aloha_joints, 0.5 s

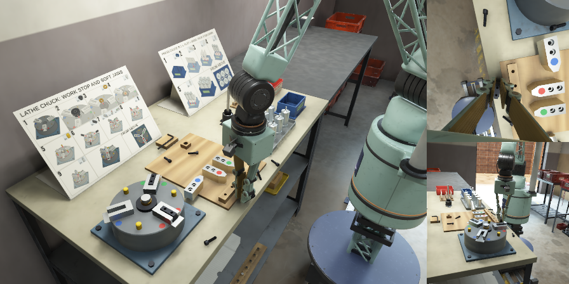R joints -56 36 121 0 24 -15, 388 532 37, 0 -1 -100, 95 -31 0, 12. Torso joints 77. Base. Camera 94 1133 701, 45 -67 -58, -83 -56 1
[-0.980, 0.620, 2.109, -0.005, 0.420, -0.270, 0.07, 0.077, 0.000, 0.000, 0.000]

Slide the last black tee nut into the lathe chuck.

[-0.980, 0.588, 2.094, -0.005, 0.467, -0.270, 0.00, 0.077, 0.000, 0.000, 0.000]
